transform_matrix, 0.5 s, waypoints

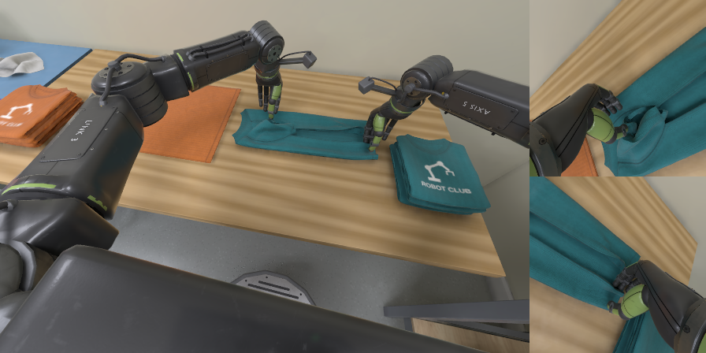R 567 -189 34, -36 -2 -93, 93 4 -37, 31, tips 15 24 124, 21 70 125, 4 70 125, -13 70 121, -28 72 109. L 615 113 51, -31 -1 -95, -95 -3 31, 30, tips 15 -24 124, 21 -69 125, 4 -70 125, -12 -70 121, -28 -72 109. Base. Head 13 57. Camera 93 15 493, 53 13 -84, 23 -97 0
right matrix: -0.045 0.930 -0.365 0.567 0.999 0.039 -0.024 -0.189 -0.008 -0.366 -0.931 0.034; gripper: 0.031; thumb: 0.015 0.024 0.124; index: 0.021 0.070 0.125; middle: 0.004 0.070 0.125; ring: -0.013 0.070 0.121; little: -0.028 0.072 0.109
left matrix: 0.036 -0.949 -0.313 0.615 -0.999 -0.033 -0.014 0.113 0.003 0.314 -0.949 0.051; gripper: 0.030; thumb: 0.015 -0.024 0.124; index: 0.021 -0.069 0.125; middle: 0.004 -0.070 0.125; ring: -0.012 -0.070 0.121; little: -0.028 -0.072 0.109
base: 0.000 0.000 0.000
head: 0.231 0.990

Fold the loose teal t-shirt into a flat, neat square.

right matrix: -0.042 0.990 -0.132 0.575 0.999 0.041 -0.011 -0.189 -0.006 -0.132 -0.991 0.088; index: 0.021 0.070 0.126
left matrix: 0.034 -0.989 -0.145 0.611 -0.999 -0.034 -0.005 0.119 0.000 0.145 -0.989 0.099; index: 0.022 -0.069 0.125; ring: -0.012 -0.070 0.122; little: -0.027 -0.072 0.109
